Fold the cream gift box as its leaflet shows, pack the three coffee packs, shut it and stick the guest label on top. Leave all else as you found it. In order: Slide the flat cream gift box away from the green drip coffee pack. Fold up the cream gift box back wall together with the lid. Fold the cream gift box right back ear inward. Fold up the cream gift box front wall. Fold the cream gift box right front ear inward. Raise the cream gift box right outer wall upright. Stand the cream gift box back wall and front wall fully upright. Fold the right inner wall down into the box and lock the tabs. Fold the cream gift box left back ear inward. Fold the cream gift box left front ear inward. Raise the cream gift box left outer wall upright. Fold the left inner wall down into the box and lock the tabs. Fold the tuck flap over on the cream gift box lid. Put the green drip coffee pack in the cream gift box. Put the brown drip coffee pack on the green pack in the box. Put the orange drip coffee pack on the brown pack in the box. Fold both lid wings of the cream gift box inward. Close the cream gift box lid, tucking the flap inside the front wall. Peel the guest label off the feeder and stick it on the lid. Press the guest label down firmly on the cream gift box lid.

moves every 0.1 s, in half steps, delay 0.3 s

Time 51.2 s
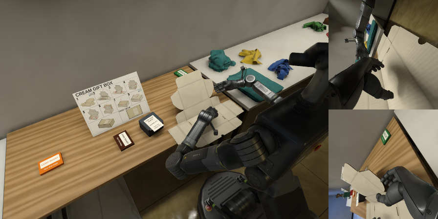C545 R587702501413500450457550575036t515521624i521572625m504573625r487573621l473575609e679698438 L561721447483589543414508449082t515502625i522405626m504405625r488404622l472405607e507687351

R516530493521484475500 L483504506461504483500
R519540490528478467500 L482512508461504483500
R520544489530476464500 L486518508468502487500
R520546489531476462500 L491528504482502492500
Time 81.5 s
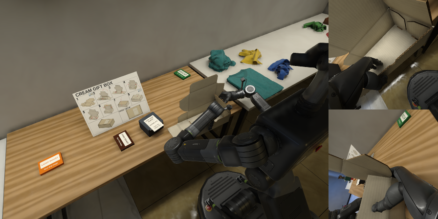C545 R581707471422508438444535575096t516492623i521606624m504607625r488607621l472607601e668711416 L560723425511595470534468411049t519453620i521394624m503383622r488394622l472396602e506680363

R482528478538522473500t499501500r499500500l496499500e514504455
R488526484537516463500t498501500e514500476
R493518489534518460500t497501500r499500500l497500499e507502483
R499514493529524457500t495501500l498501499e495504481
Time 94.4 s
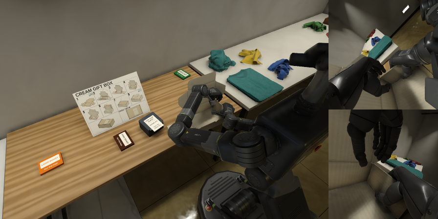C545 R589725467489582557544453577013t521524624i521558626m504545624r487547622l472549609e660712412 L577705467516596521413524457036t515479624i521428626m504428625r488427622l473425609e513673381

hold
hold
L497506501500502500500
L496510500
L497514501
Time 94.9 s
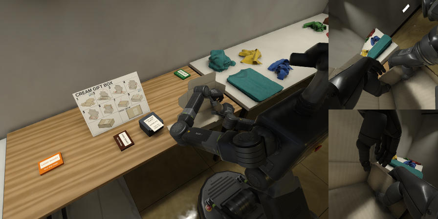C545 R589725467489582557544453577013t521523624i521558626m504545624r487547622l472549609e661712412 L578707468516596522413524457036t515479624i521428626m504428625r488427622l473425609e513673382

L497516501
L499520502
L499522502
L501520503
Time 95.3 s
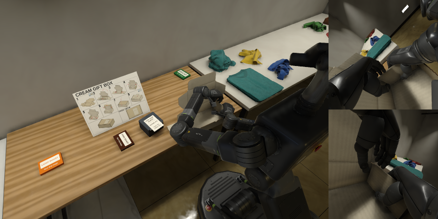C545 R589725467489582557543453577013t521524624i521558626m504545624r487547622l472549609e661712412 L578709468516596522413524458036t515479624i521428626m504428625r488427622l473425609e514675381

L502520501
L502522501
L503518502i501497500m500497501
L503518502i501496500
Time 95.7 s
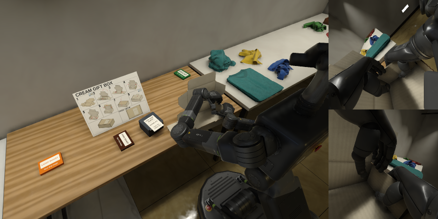C545 R589725467490582556543453577013t521523624i521558626m504545624r487547622l472549609e661712412 L578712468516596522413524458034t515479624i521430625m504429625r488427622l473425609e515676381

Lm500495502
Li500495501m500494503
Lm500494503
Li500496501m500495502
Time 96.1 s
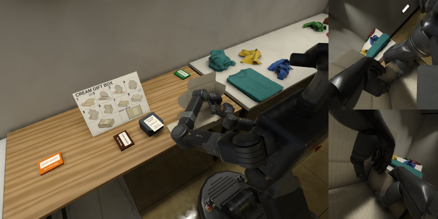C545 R589725467490582556544453576013t521524624i521558626m504545624r487547622l472549609e660712412 L578713468517596523413525458033t515479624i521430625m504431624r488427622l473425609e515677380

Lm500495501
Lm501496501
L504508500
Rt492500500 L502500501499500502500
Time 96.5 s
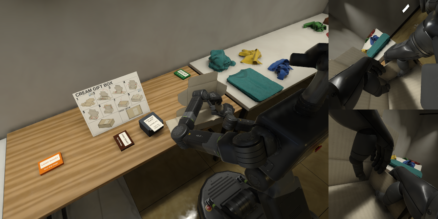C545 R590726467490580558545451575011t523526623i520560626m504545624r487547622l473549609e661712412 L578714468517596523413525458036t515479624i521427625m503428626r488427622l473425609e515677380

L499488502500500500500
L499476502
L499468502i500499500m500499500
L501472503499506502500i500501500m500502499
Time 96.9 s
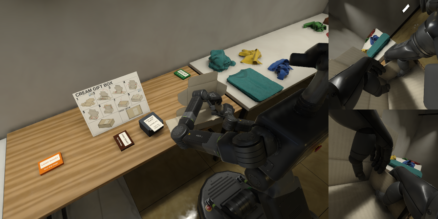C545 R590726467489580559545451575011t523526623i520560626m504545624r487547622l473549609e661712412 L577714468517596523413525457037t515479624i521427626m504427626r488427622l473425609e515677380

L504478505499510502500m500503499
L505486503499510502500i500502500
L503494502
hold
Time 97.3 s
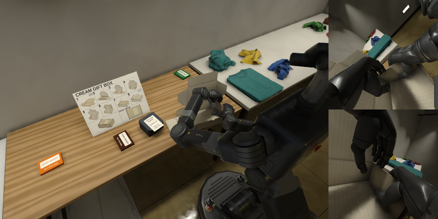C545 R590726467490580559545451574011t523527623i520560626m504544624r487547622l473549609e661712412 L578709468517596523413525459038t515479624i521425626m504425626r488427622l473425609e514675381

hold
hold
R497506501501500498500t492503500i500487496m500498499 L499498497
R496500502500500500500t493512497i500483493m500495497 L501496494
